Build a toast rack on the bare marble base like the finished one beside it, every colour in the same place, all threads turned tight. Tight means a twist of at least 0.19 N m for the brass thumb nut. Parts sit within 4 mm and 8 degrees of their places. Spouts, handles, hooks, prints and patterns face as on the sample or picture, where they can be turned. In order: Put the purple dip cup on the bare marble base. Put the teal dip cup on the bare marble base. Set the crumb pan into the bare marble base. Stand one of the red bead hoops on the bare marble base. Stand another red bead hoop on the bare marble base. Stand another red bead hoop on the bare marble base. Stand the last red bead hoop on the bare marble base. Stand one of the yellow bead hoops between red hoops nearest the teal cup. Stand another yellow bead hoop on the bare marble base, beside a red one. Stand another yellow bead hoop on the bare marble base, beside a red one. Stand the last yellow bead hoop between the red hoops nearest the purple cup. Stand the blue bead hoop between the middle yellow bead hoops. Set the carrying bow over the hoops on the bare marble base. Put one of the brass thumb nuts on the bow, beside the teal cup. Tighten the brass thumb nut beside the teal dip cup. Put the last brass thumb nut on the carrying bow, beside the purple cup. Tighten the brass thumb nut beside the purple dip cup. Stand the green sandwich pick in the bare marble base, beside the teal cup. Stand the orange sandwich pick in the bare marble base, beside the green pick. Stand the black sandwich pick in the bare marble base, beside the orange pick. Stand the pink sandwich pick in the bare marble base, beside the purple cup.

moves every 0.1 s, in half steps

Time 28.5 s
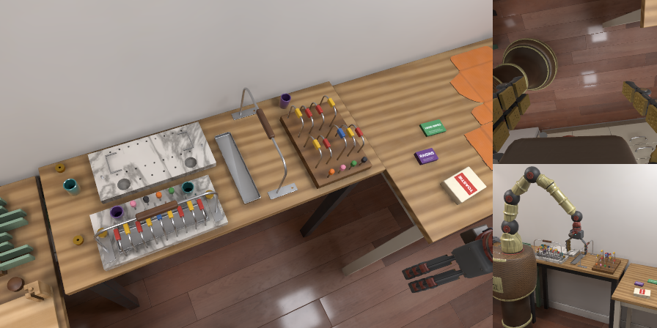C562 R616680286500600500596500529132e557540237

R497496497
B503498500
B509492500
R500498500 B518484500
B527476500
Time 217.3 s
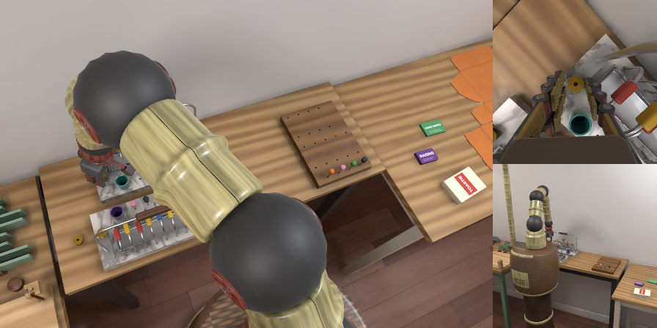C562 R421742361477596513533495594030e476586312

R503496500499488499500
R503498500498454491500
R501498499498424483500
R501500499500408479500
R500500500503406479500
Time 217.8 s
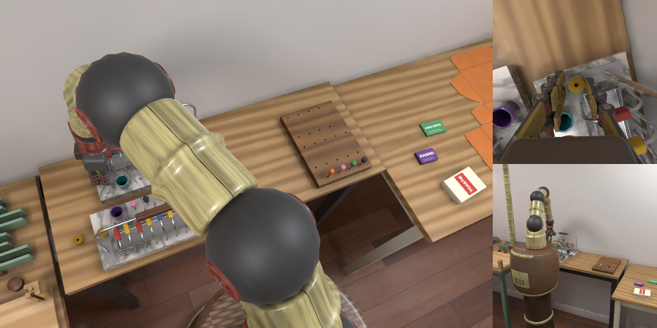C562 R421742361485599501478496597030e475589314

R501500499507406481500
R501498499511406482500
R503498497514406482500
R500496500515418487488
R500496500509452492500
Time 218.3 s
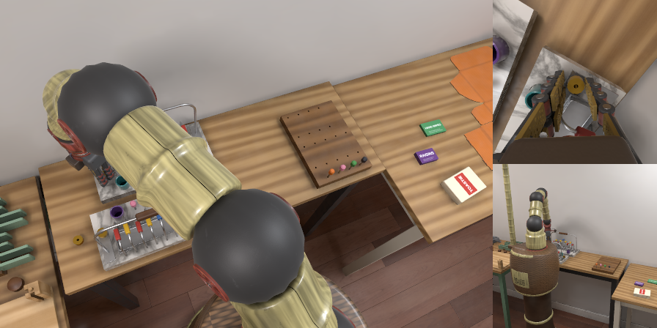C562 R420743361499600505415496552030e470592313

hold
hold
hold
hold
hold
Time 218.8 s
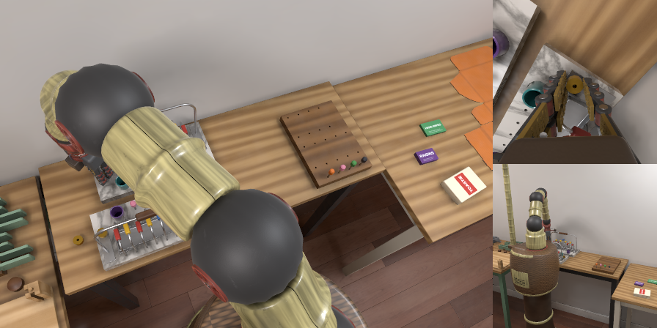C562 R420743362499600505414497550024e470592312

hold
R504498496500500500493
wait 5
R504498496500550503500
R504498496500598506500
R504498496500622508500
R504496496500626508500
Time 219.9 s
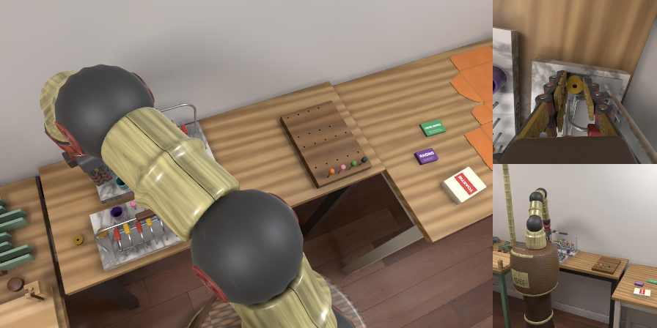C562 R420743362499600506452495588024e470592312

R504496496500626508500
R503496497501618507510
R503496497501578504506
R504496499500526503500
R504496499499458499500
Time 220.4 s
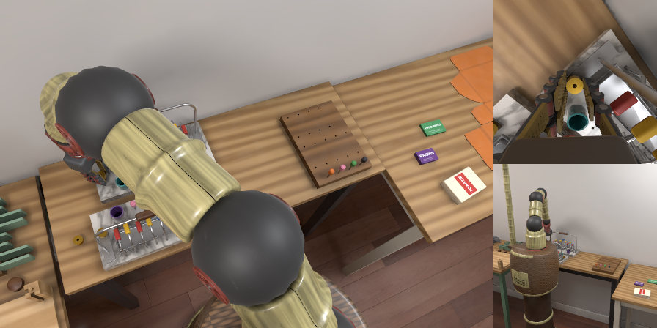C562 R420743362499600506528494596025e470592312

R504496499500406494500
R501496499502382493500
R501498499502378493500
R501496499500376494500
R501496499500384494488
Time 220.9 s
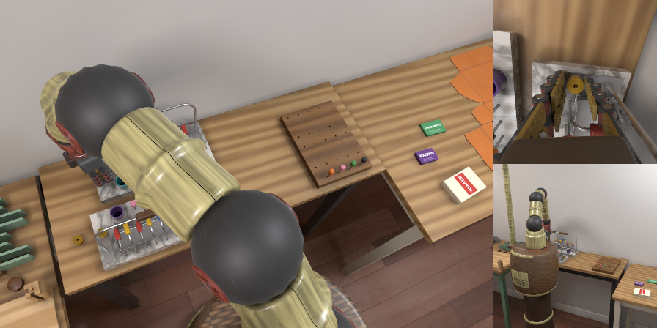C562 R420743362499600506436495577030e470592312

R501496499502424496500
R503496497501474499500
R504496496500540503500
R506496497500594506500
R506496497498620507492
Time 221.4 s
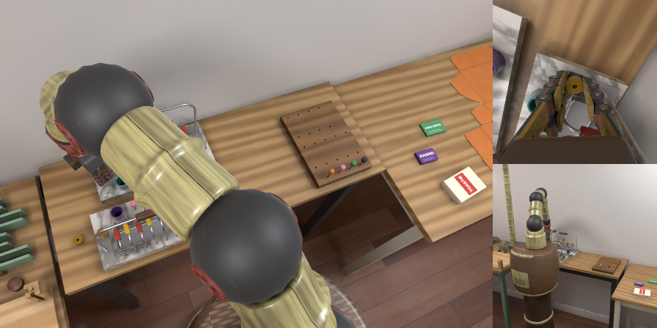C562 R420743362499600506434495575024e470592312

R506496497500626508500
R504496499500626508500
R504496499500618506510
R504496499500580503506
R504496499501528501500
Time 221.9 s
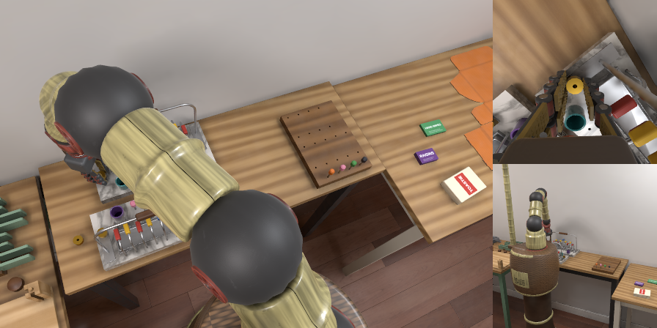C562 R420743362500600506526495596025e470592312

R504496499501460499500
R503496497500408497500
R501496499500382494500
R501496499502378493500
R501496499502376493500
